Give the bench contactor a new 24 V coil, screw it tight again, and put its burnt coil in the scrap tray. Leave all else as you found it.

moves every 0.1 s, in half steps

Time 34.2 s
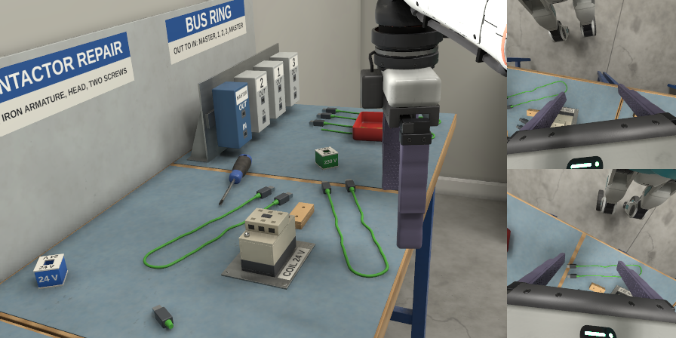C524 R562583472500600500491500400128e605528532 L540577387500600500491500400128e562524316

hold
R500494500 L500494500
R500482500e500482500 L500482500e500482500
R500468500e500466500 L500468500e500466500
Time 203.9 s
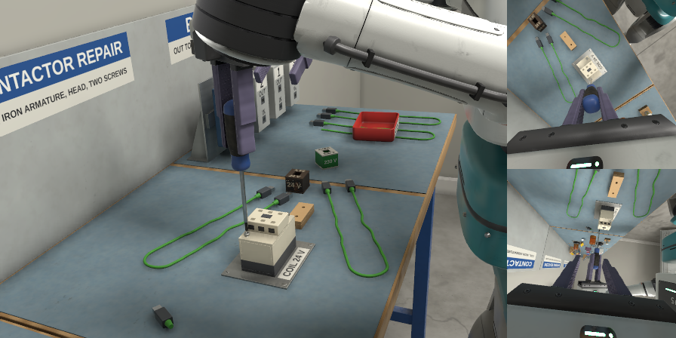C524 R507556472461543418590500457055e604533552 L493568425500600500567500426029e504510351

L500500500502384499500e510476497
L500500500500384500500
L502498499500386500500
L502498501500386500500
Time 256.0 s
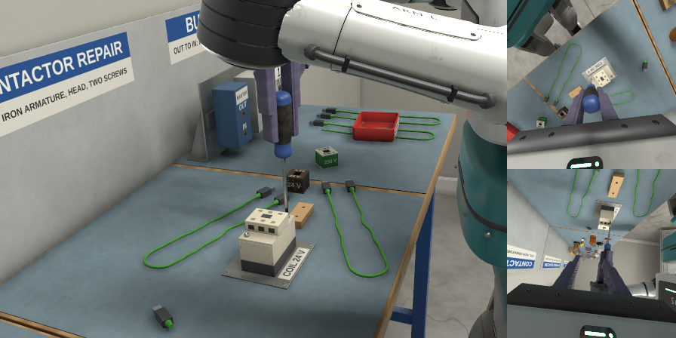C524 R507556472461543418590500457055e604533552 L508569438500600500423500437029e503513364

L491454517513484494500
L477460534524472489500
L467476548533460479500
R499502496 L463492555537454472500e488534468
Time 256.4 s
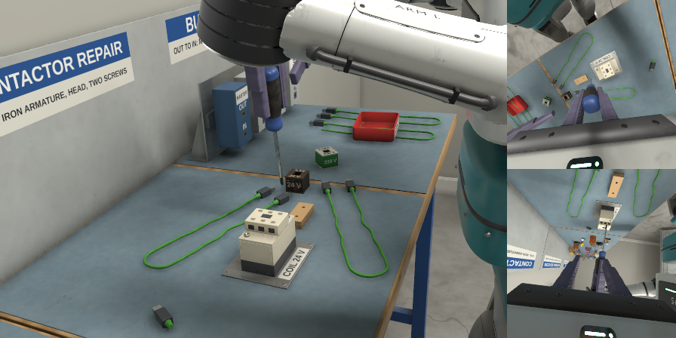C524 R507556472461543418590500457055e604533552 L504561445508598516437518424029e503514361

R493508485 L463500551534460473500e489536472
R487516471 L472500540527468479500
R477526453 L486500523515482487500
R473530439 L494498508
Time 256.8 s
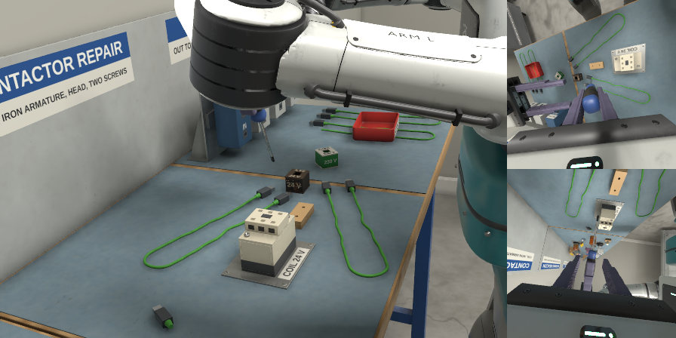C524 R504559466461543418590500457055e599532552 L498561453517591538461542418029e501520357

R475528445
R480522456 L502500499501500502500
R484518467
R488514474498500501460
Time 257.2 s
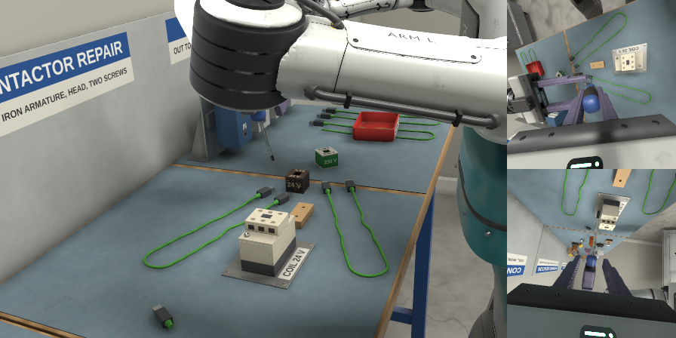C524 R499565456462543418591500458055e589532550 L498561453517591538461542418029e501520357

R491508486498500501460
R497502497501500502460
hold
R502500499500500500460
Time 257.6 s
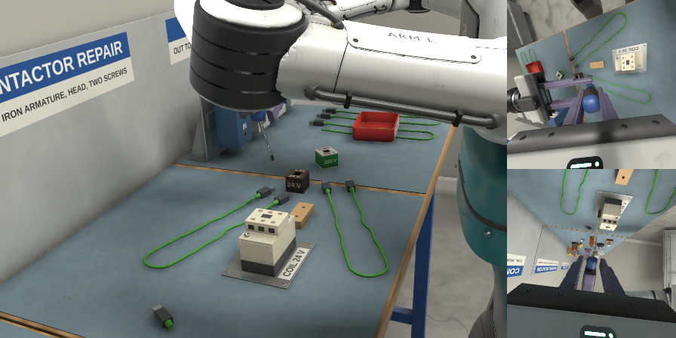C524 R498566454461542418591500458030e588533550 L498561453517591538461542418029e501520357

R500500500500500500470
hold
hold
hold
hold
R500500500
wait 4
L500500500
hold
hold
L500502500500500500540
L500502500500500500540
L500500500500500500540
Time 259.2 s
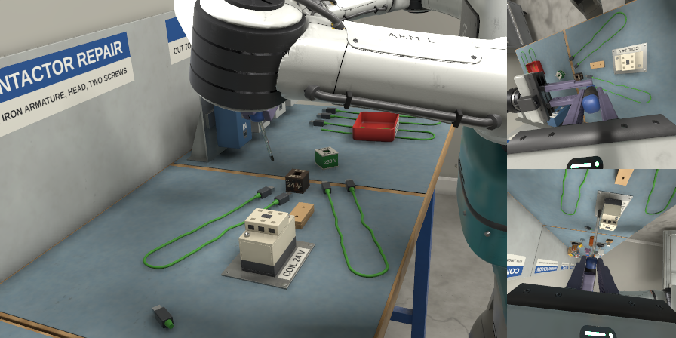C524 R498566454461542418591500458027e588533550 L498561453517591539461542418029e501520356

L500500500500500500540
L500500500500500500529
hold
hold
hold
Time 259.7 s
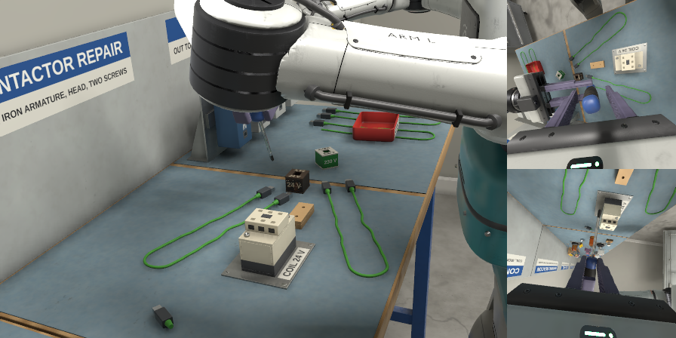C524 R498566454461542418591500458027e588533550 L498561453517591539461542418070e501521356

L499488496
L494468487
L489444470
L487424452498500501500
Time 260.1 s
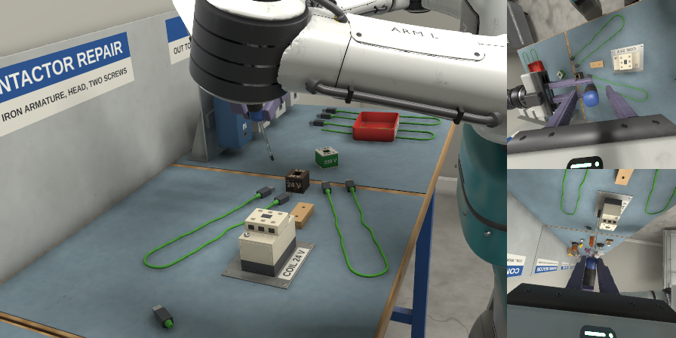C524 R498566454461542418591500458027e588533550 L497555450517591539461542418070e501518355

R503506510502500501500 L490432426492500502500
R510518526506498505500 L499464400487500504500
R510528539517490516500 L506494383483500507500e516486424
R501534544533478532500 L511510378481500508500e521492418
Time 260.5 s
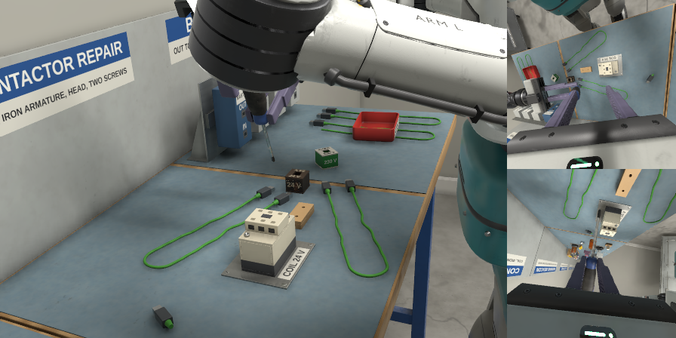C524 R500569459462545419592508461027e591534550 L496545430513594531460534415070e504513343

R493532544544466541500e491490499 L512518375479500506500e523500420
R487528540549460544500 L511518373479500506500
R484524536551458545500 L511518373480500508500
R486524536551456543500 L512518375478500509500e541496423
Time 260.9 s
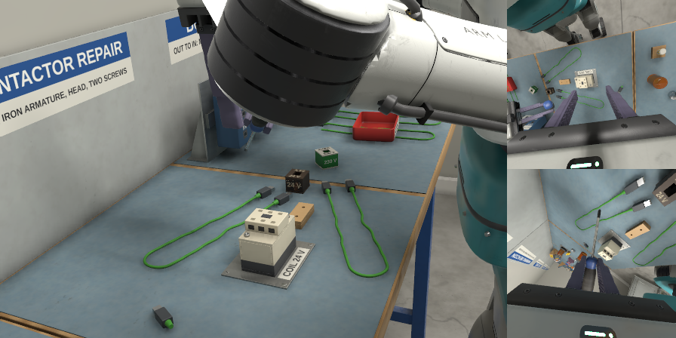C524 R497576468466561428589546498027e588532550 L498549403507598518459519411070e510514324

R486524538548452542500 L511516378479500506500e550490424
R486524538547448538500 L512516381479500506500e554492429
R484524536547446536500 L509514399483502505500e545500442
R484522536546444534500 L507510427487502504500e532504461
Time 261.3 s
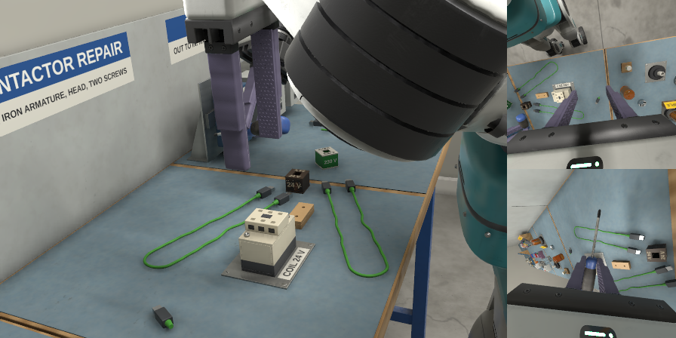C524 R494581476472576441563561548027e581530548 L500552378501600504458504409070e521513309

R486522538543442531500 L504506457
R486524538542438527500 L501502483496500501500
R486524538541436525500
R486522538541434523500
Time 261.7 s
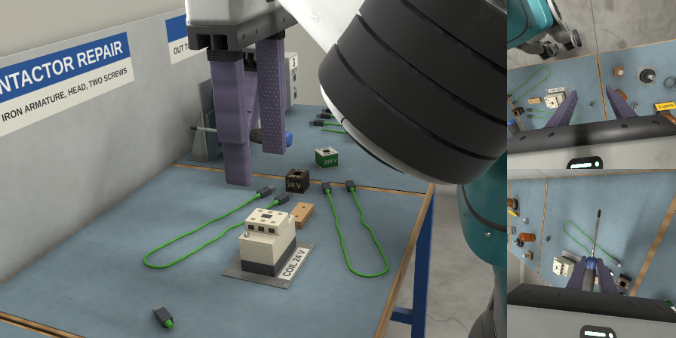C524 R491586484479587456519548586027e574529545 L501553372500600500457500410070e524514306

R487520540539432519500
R487520540538432515500e464488480
R486522538535430512500e464488478
R486520538534428508500e466490477
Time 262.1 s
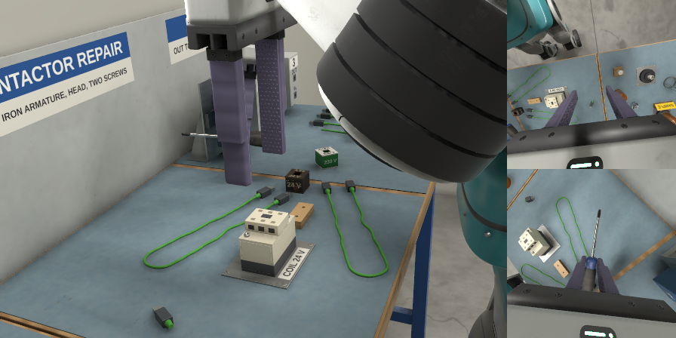C524 R488591493487595473466521592027e567527540 L501553372500600500457500410070e524514306

R486520538533426505500
R487518540530426503500
R487522540529426499500
R486526538528426496500 L500500500
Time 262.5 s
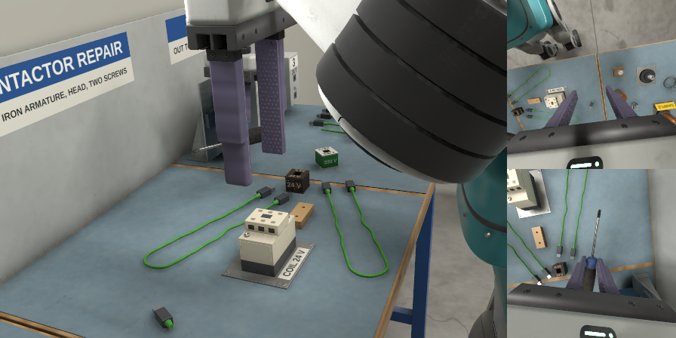C524 R486595501495599491421501562027e559527535 L501553372500600500457500410070e524514306

R489540533525434492500
R490564528519444492500
R494578521511462495500
R497576509506484498500
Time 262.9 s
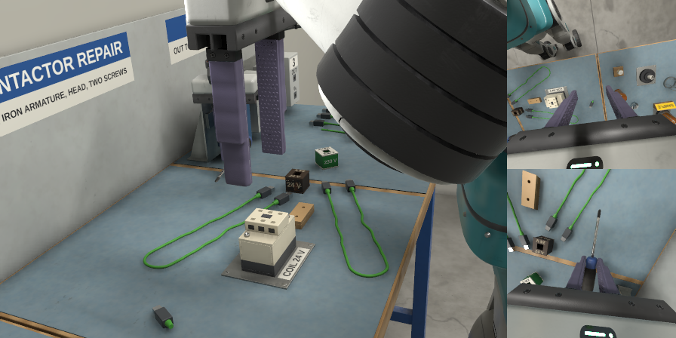C524 R483608508502600505403500525027e553531530 L501553372500600500457500410070e524514306

R501562502
R499542498
R499522498
hold
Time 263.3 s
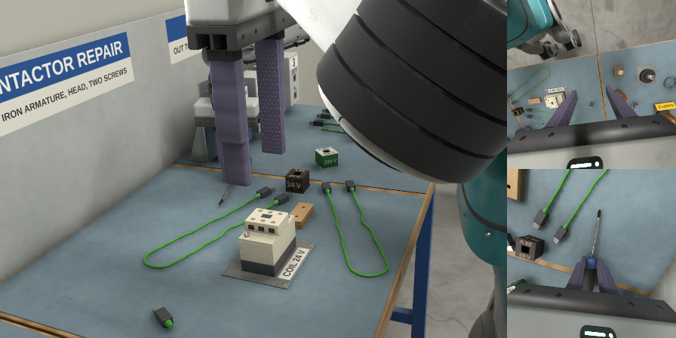C524 R483618508501600506403500523027e552536529 L501553372500600500457500410070e524514306

hold
R500502500500500500519
hold
hold
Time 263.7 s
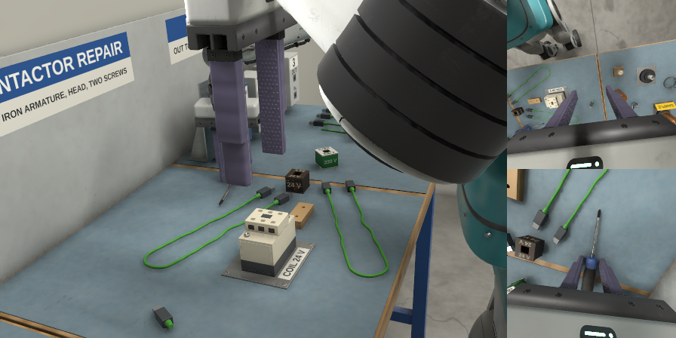C524 R483618508501600506403500523046e552536529 L501553372500600500457500410070e524514306

hold
hold
hold
R500490500
R500470500
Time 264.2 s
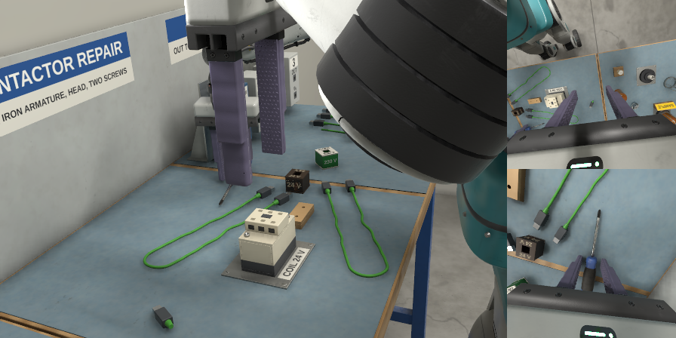C524 R483617508501600506403500523046e552536529 L501553372500600500457500410070e524514306

R502444499e505466503
R504420499
R522422491498504501517
R554446479496510501500
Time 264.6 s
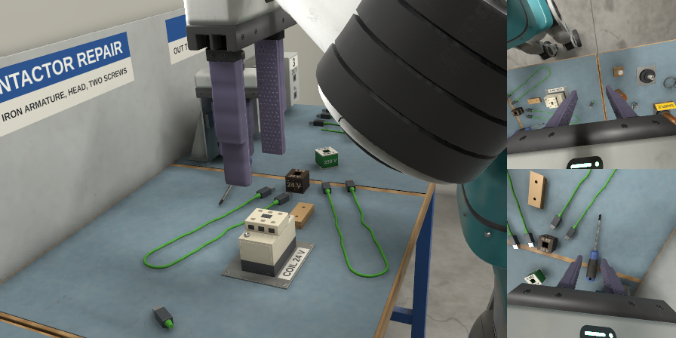C524 R487602506500600505403499525046e554528531 L501553372500600500457500410070e524514306

R583472470496512501500
R598490464496516499500
R599498461494516500500
R593502463494516500500
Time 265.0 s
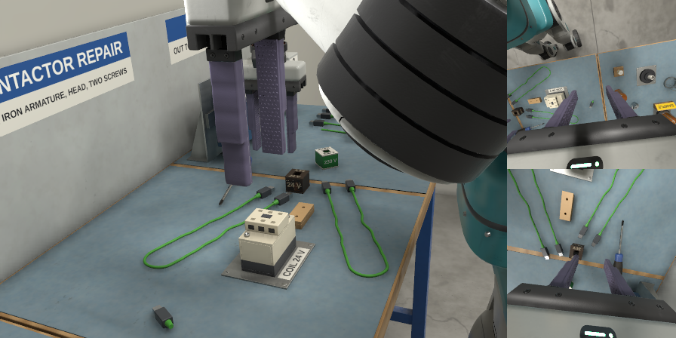C524 R507599498499600502407499536063e567526540 L501553372500600500457500410070e524514306

R573508471496512499500
R541518485498508499500
R517520493
R505512496
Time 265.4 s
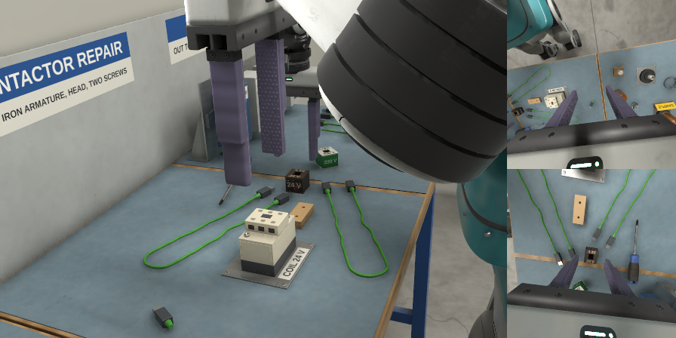C524 R515602495499600500409499541063e573528544 L501553372500600500457500410070e524514306

hold
hold
R500514500e500498500
R500530500
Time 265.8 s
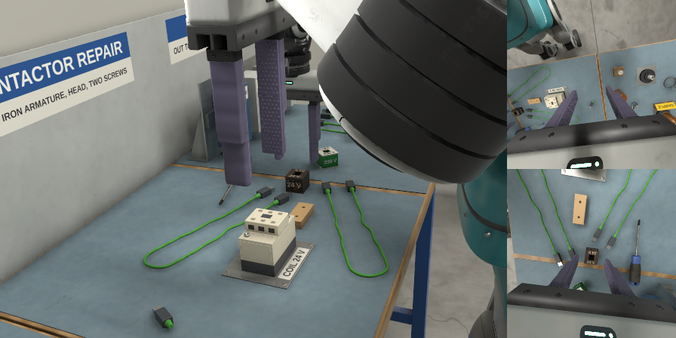C524 R516605495500600500409500541063e573528544 L501553372500600500457500410070e524514306

R500542500
R501548502
R502542499
R500530500500500500460
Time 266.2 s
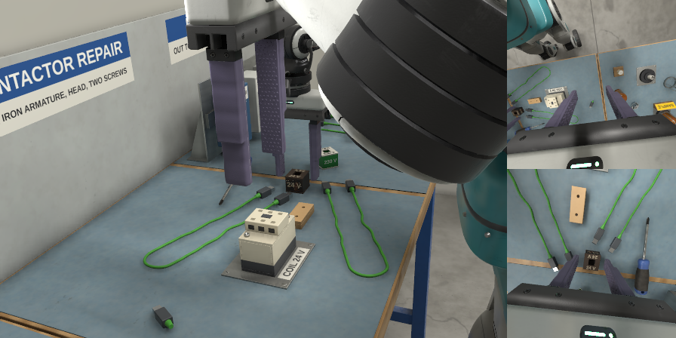C524 R516614495500600500409500541063e572531544 L501553372500600500457500410070e524514306

R500514500500500500460
R500504500500500500460
hold
R502500499500500500460
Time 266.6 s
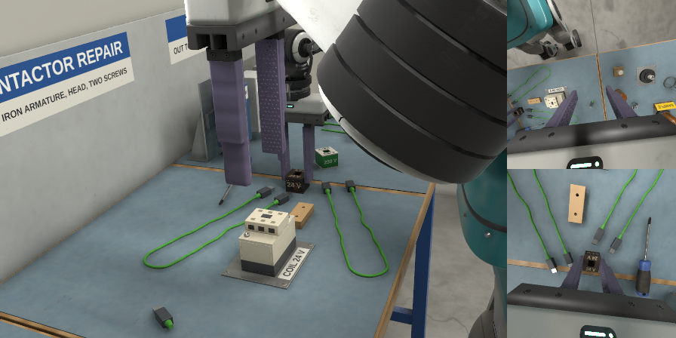C524 R516615495500600500409500541038e571532543 L501553372500600500457500410070e524514306

R500500500500500500463
R500500500
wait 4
R500480500
R500454500
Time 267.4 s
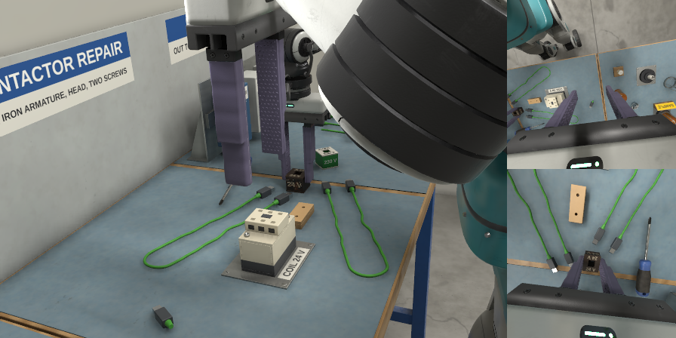C524 R516613495500600500409500541037e572532544 L501553372500600500457500410070e524514306

R504428505500504500500
R511416515500510500500
R533440546500526500500e557480522
R554476575499542498500e587496532
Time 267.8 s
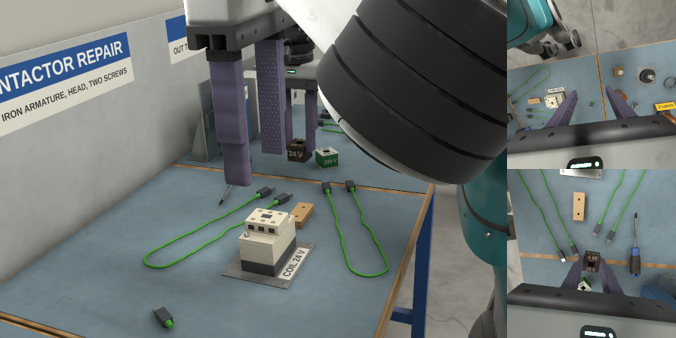C524 R519598500500600500413499550037e579527546 L501553372500600500457500410070e524514306

R565496591499550498500
R569500594500552500500
R568500592502552499500
R568500592502552499500
